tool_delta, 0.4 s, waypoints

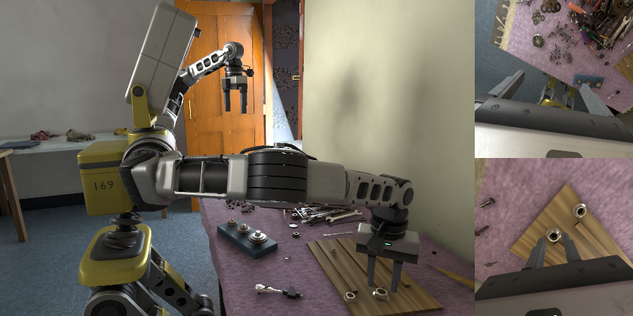R 296 429 540, 0 100 0, -89 0 45, 33. L -12 100 1111, 0 100 0, 50 0 -87, 110. Base. Camera 472, -1 25 97, 100 4 0

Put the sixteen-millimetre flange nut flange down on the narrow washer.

R500500519500500500500 L500500500 B500500500
